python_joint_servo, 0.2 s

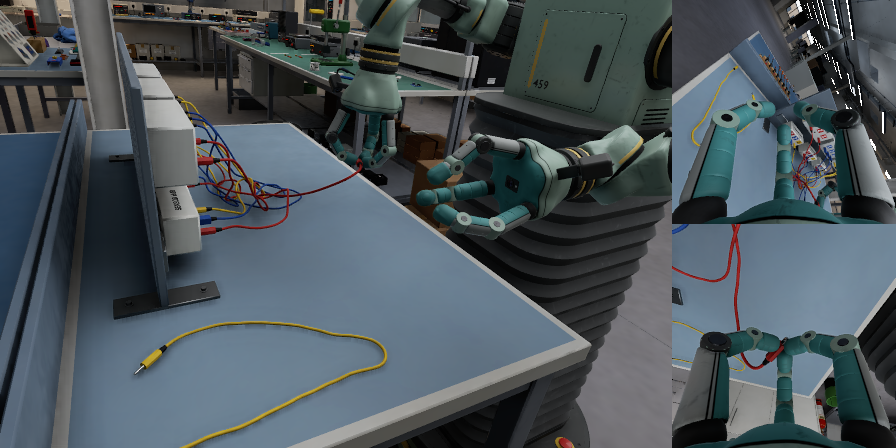R joints 106 13 -109 92 -104 87 65, 516 -13 154, 8 1 -100, -96 26 -8, 6, tips 0 -14 132, 6 5 131, -8 6 132. L joints 93 59 -123 133 0 -82 -44, 570 245 214, 98 -14 -10, 10 -1 99, 26, tips 0 21 147, 18 -10 146, -18 -10 147. Torso joints 400. Base. Camera 861 564 384, -42 -79 -46, -90 43 8
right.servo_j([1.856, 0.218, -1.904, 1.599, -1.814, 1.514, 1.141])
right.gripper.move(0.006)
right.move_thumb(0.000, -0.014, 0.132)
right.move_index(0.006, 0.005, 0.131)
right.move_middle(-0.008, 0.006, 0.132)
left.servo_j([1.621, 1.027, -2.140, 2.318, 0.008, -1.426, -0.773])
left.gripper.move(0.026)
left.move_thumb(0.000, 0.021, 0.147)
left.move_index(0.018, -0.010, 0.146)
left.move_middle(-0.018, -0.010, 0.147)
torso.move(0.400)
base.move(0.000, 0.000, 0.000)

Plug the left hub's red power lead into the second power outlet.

right.servo_j([1.889, 0.229, -1.944, 1.568, -1.799, 1.482, 0.662])
right.gripper.move(0.000)
right.move_thumb(0.000, -0.007, 0.127)
right.move_index(0.006, -0.002, 0.128)
right.move_middle(-0.003, -0.003, 0.126)
left.servo_j([1.578, 0.956, -2.097, 2.343, 0.081, -1.545, -0.761])
